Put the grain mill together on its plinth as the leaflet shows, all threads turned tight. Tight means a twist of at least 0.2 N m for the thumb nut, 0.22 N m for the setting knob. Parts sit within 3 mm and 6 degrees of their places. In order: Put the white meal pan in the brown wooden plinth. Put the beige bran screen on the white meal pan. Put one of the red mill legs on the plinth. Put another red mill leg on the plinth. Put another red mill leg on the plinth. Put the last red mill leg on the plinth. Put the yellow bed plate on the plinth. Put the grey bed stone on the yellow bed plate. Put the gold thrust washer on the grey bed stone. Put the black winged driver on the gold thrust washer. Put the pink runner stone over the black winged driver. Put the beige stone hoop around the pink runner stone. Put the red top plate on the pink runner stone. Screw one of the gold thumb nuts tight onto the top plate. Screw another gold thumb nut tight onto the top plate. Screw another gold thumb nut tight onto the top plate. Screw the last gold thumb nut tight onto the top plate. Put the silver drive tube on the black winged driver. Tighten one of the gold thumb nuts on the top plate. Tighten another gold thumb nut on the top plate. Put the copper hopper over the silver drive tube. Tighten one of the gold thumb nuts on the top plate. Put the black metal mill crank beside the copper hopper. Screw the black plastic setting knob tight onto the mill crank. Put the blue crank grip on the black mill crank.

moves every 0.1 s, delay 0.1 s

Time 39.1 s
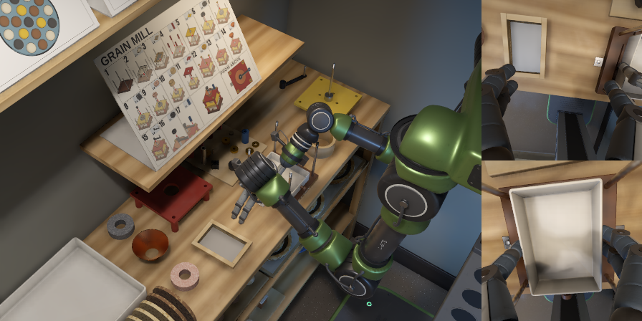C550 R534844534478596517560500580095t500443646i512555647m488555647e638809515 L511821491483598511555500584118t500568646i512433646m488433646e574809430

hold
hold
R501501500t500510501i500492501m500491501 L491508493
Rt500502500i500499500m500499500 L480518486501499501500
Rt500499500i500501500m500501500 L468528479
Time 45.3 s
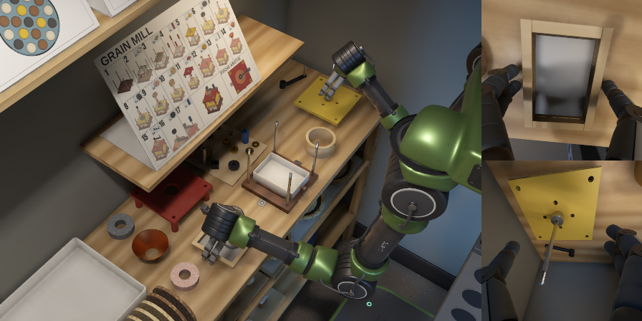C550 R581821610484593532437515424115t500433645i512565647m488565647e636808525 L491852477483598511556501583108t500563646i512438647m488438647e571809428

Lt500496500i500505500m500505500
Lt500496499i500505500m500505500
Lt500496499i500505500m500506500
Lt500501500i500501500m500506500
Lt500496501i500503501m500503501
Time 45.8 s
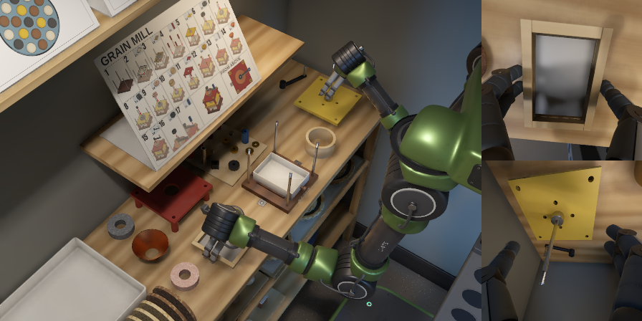C550 R581821610484593532437515424115t500433645i512565647m488565647e636808525 L491852477483598511556501583098t500558645i512444646m488444646e571809428

Lt500489501i500508501m500507501
Lt500481501i500512501m500511501
Lt500482501i500513501m500513501
L501497499t500482501i500515501m500514501
L501493500
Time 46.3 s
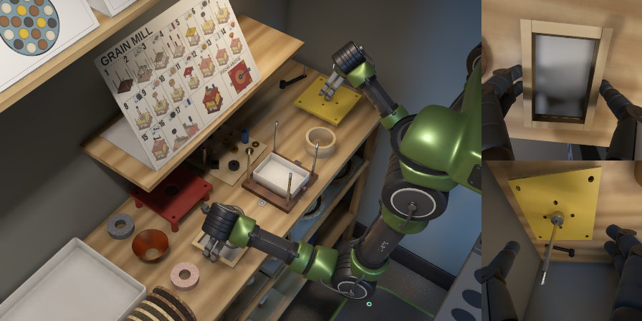C550 R581821610484593532437515424115t500433645i512565647m488565647e636808525 L491851477483598511556501583095t500556645i512445647m488445646e571809428

L501487501
L502481504
L505471509501499500500
L509461515501498500500
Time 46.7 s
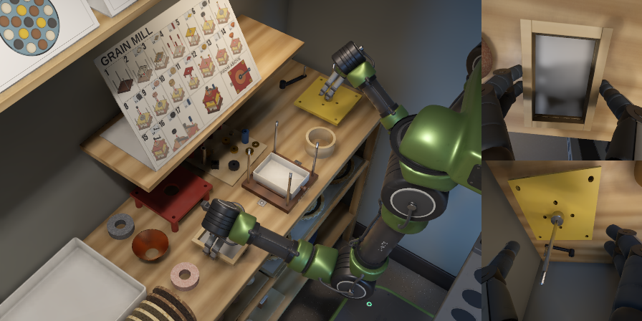C550 R581821610484593532437515424115t500433645i512565647m488565647e636808525 L491847478483598511556501583095t500556645i512445647m488445647e571809428

L513452521501498500500
L516446527502498500500
L518445531502498501500
L520445534502498501500
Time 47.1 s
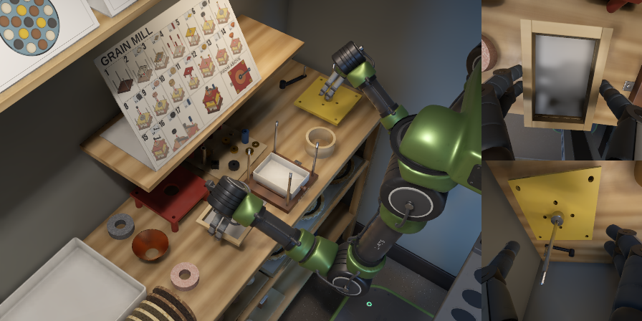C550 R581821610484593532437515424115t500433645i512565647m488565647e636808525 L495832485482598512554499584095t500556645i512445647m488445647e569808430

L522448536
L525450538502499500500
L528455541502500500500
L532459543502501500500
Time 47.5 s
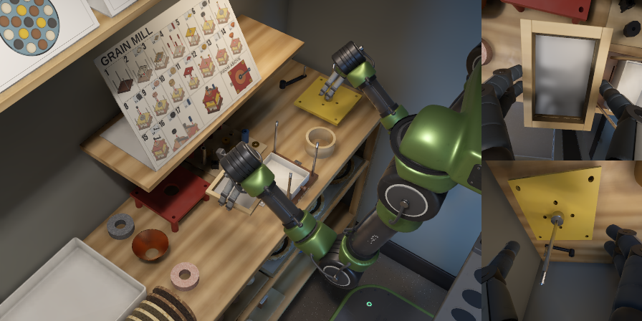C550 R581821610484593532437515424115t500433645i512565647m488565647e636808525 L502814498481597513552499585095t500556645i512445647m488445647e565807435

L535467546501503500500
L538473548500504500500
L541482549499504500500
L543488549499504500500
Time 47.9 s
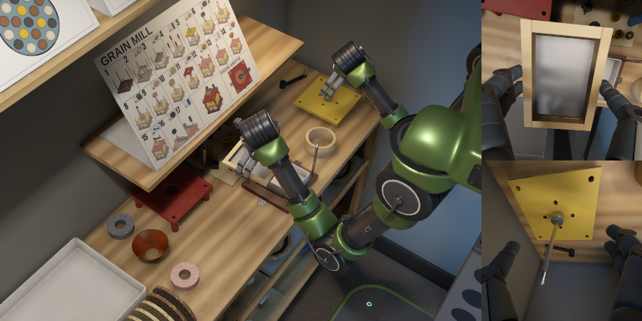C550 R581821610484593532437515424115t500433645i512565647m488565647e636808525 L515803516481597514555499584095t500556645i512445647m488445647e562804446

L545498548499505500500
R501499499 L545507545499505499500
L539524534498504499500
L530538522499502498500
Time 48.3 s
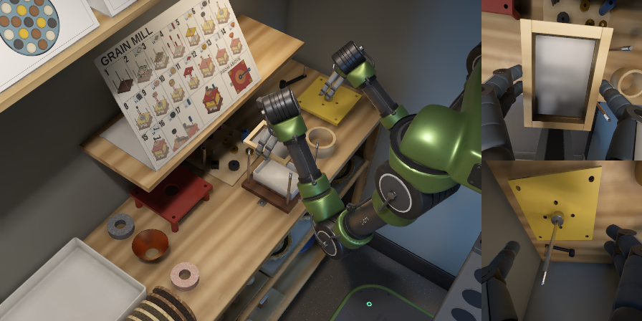C550 R582821610484593532437515424115t500433645i512565647m488565647e636808525 L530805531482598513559501581095t500556645i512445647m488445647e566803452

L519550510
L509554503
L503556499
L501554498
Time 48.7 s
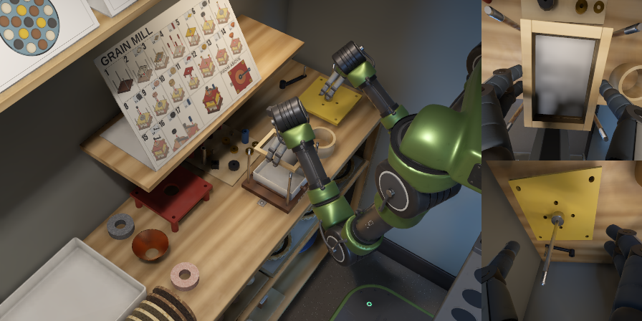C550 R582821610484593532437515424115t500433645i512565647m488565647e636808525 L534820534484598512560500580095t500556645i512445647m488445647e570805448

L501547498
L501536498
L500521498
L500510498
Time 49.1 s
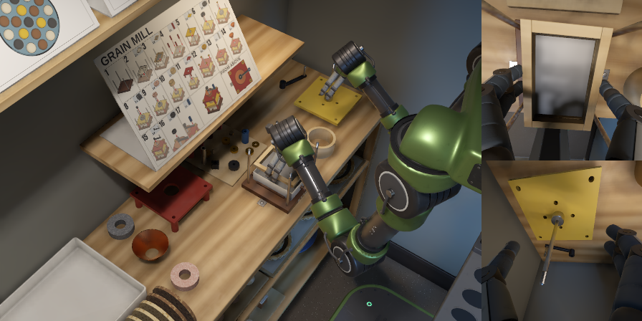C550 R582821610484593532437515424115t500433645i512565647m488565647e636808525 L534836534484598512560500580095t500556645i512445647m488445647e574807441

hold
hold
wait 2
L500499500499501501500
L499500500
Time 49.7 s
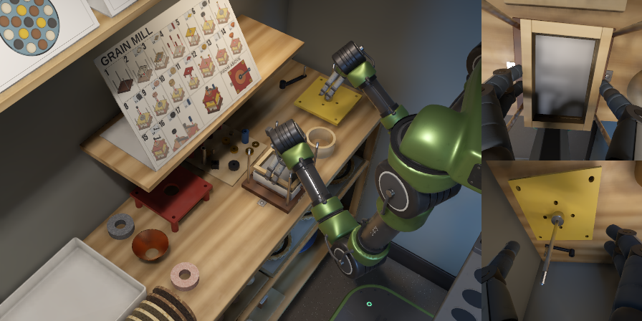C550 R582821610484593532437515424115t500433645i512565647m488565647e636808525 L534837534484598512560500580095t500556645i512445647m488445647e574808441

L499502500
L500504499
L500506499
L501507498
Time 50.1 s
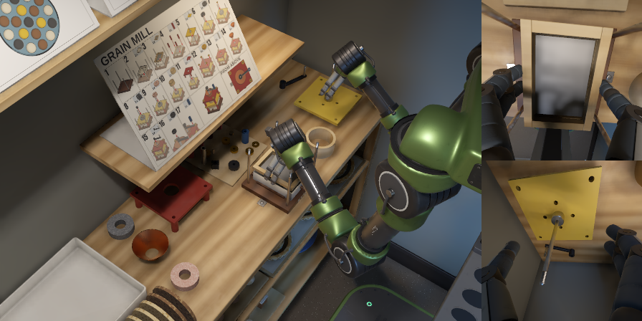C550 R582821610484593532437515424115t500433645i512565647m488565647e636808525 L534838534483598511560501580095t500556645i512445647m488445647e574807442

L501507499
L501506499
hold
L500499499
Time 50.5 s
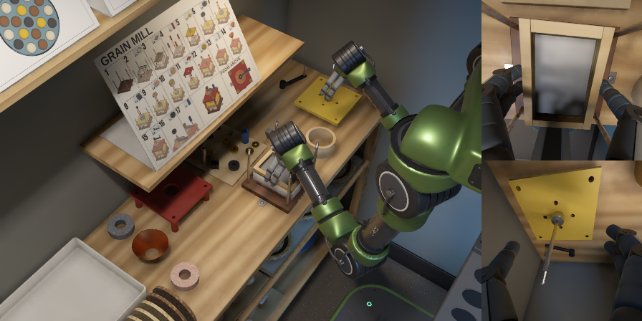C550 R582820610484593532437515424115t500433645i512565647m488565647e636808525 L534840534483598512560501580095t500556645i512445647m488445647e574808441

hold
hold
hold
hold
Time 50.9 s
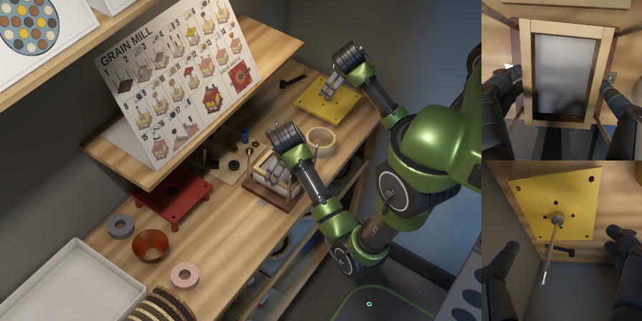C550 R582821610484593532437515424115t500433645i512565647m488565647e636808525 L534839534483598512560501580095t500556645i512445647m488445647e574808441

hold
L501500499
L501502499
L501504498500499500500
hold
L501504498
L500499499500500500500
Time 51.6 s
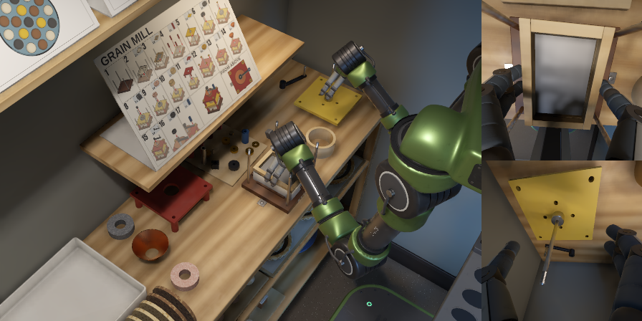C550 R582821610484593532437515424115t500433645i512565647m488565647e636808525 L534840534482598512560501580095t500556645i512445647m488445647e575808441

hold
hold
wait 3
L501495499
L501490499
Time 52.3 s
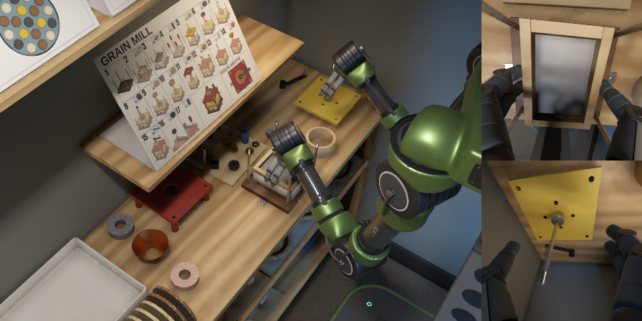C550 R582821610484593532437515424115t500433645i512565647m488565647e636808525 L534839534482598512560501580095t500556645i512445647m488445647e574808441

hold
hold
L500497499
hold
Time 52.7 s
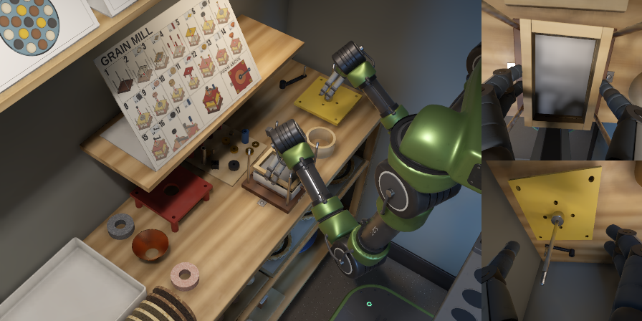C550 R582821610484593532437515424115t500433645i512565647m488565647e636808525 L534837534482598512560501580095t500556645i512445647m488445647e574807441

hold
hold
L501499499499500499500
L501499499499500498500
L501500499499500498500
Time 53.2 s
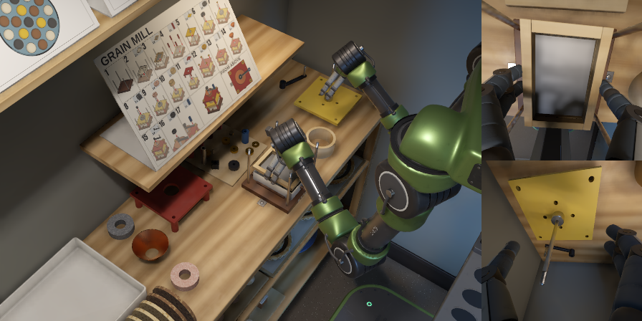C550 R582821610484593532437515424115t500433645i512565647m488565647e636808525 L534837534483598511560501580095t500556645i512445647m488445647e574807441

L500503499
L500505499
L500507499
L501507499
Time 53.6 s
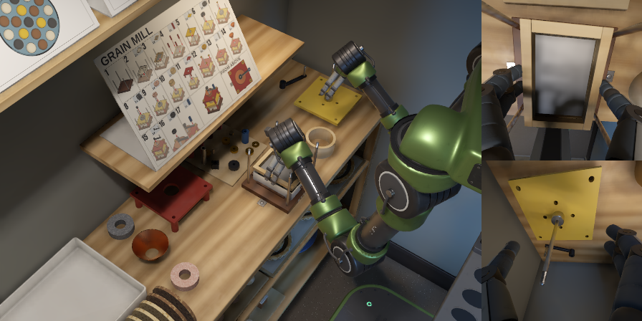C550 R582821610484593532437515424115t500433645i512565647m488565647e636808525 L534838534484598511560501580095t500556645i512445647m488445647e574807442

L501506499
L501504499
hold
L500499499
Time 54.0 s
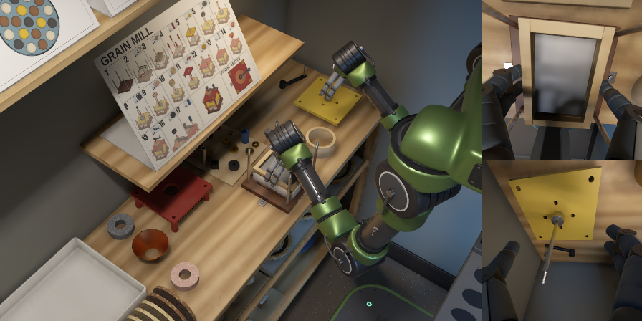C550 R582820610484593532437515424115t500433645i512565647m488565647e636808525 L534840534484598511560501580095t500556645i512445647m488445647e574807442

hold
hold
hold
hold
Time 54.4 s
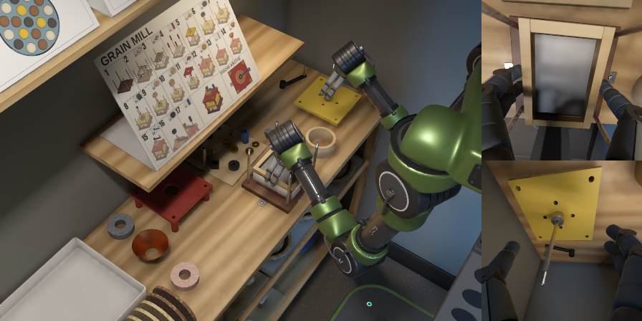C550 R582821610484593532437515424115t500433645i512565647m488565647e636808525 L534839534484598510560501580095t500556645i512445647m488445647e574807442

hold
L501494499
L501489499
L501489499
hold
